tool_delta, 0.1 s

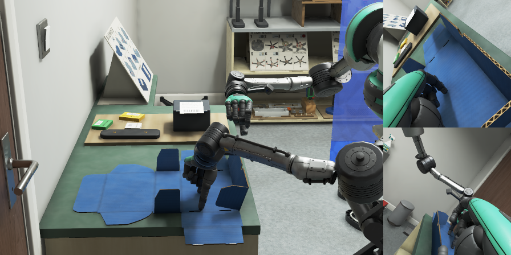R 147 576 1509, 1 77 -64, 2 -64 -77, 28, tips 16 17 107, 16 76 108, 7 43 74, -10 40 66, -22 39 60. L 19 665 1304, -19 98 1, 3 1 -100, 49, tips 14 -1 124, 14 -86 126, 6 -44 72, -10 -41 64, -21 -39 58. Base. Camera 682, 0 35 94, 100 1 0

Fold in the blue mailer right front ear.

R495492511500500500501t499499499i499500500m500500500l500500500 L504502521502502501501t500499500i501496500m500500500r500500499l501500499 B500500500
